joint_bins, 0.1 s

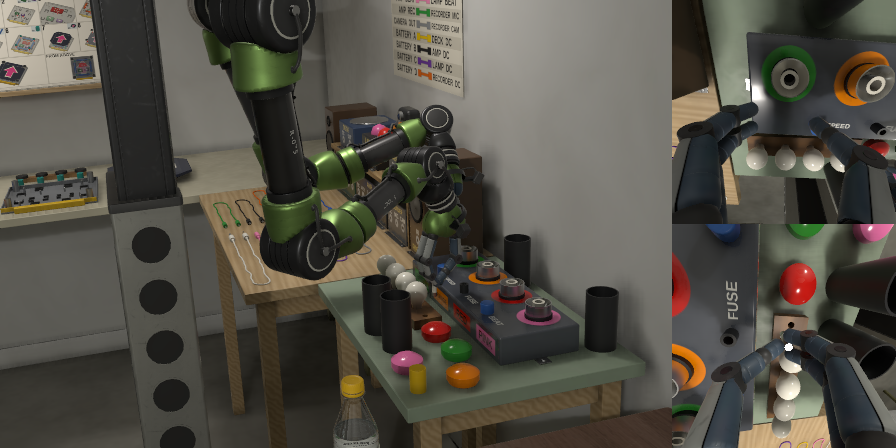R joints -33 0 106 -10 -78 -160, 426 -8 100, -18 -4 -98, -96 -22 19, 0, tips 0 -8 145, 12 8 146, -12 7 147. L joints 2 11 96 42 -106 98, 526 167 128, 0 0 -100, -3 -100 0, 57, tips 0 37 146, 12 -36 146, -12 -36 147. Torso joints 707. Base. Camera -149 -1471 713, 24 92 -30, 96 -27 -6

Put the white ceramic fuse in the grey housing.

131 136 120 128 127 128 1 128 128 128 128 128 128 128 128 128 128 128 128 128 128 128 116 128 128 128 128 128 128 128 128 128 128 128 128 128
